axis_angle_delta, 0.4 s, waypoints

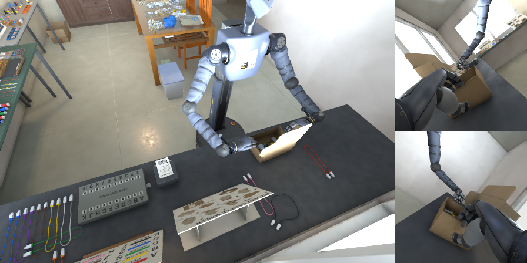R 505 -147 84, 0 63 -77, 2 77 63, 28, tips 16 20 124, 21 73 126, 5 54 121, -13 75 122, -28 76 109. L 508 161 67, 2 -68 -73, 1 73 -68, 43, tips 15 -20 125, 21 -77 126, 5 -79 125, -12 -75 122, -28 -77 109. Base. Camera 928 -694 1012, -55 25 -80, 39 92 2

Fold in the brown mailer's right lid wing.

right position: 1.5 -3.9 2.4; rotation: -0.41 0.73 -0.55 17.1; gripper: 3.7; thumb: 0.0 0.0 0.0; index: 0.0 0.0 0.0; middle: -0.1 1.8 0.5; ring: 0.0 0.0 0.0; little: 0.0 0.0 0.0
left position: 0.0 -0.3 -1.9; rotation: 0.87 0.49 0.11 3.3; gripper: 2.7; thumb: 0.0 0.0 0.0; index: -0.1 1.4 -0.2; middle: -0.1 2.1 -0.2; little: 0.0 0.0 0.0
base: 0.0 0.0 0.0
